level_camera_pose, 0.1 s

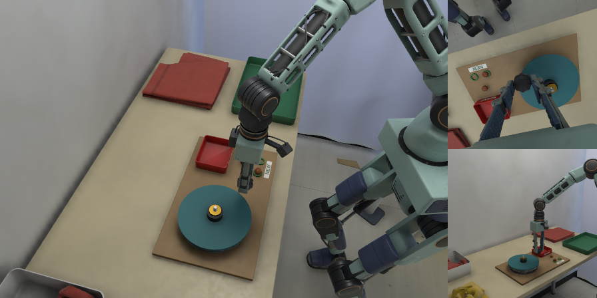R 94 754 562, 0 100 0, -25 0 -97, 40. Base. Camera 900, 4 75 66, 100 -5 0
R524688390500600500475500403040 B500500500

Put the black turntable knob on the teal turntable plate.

R518688386500600500490500401028
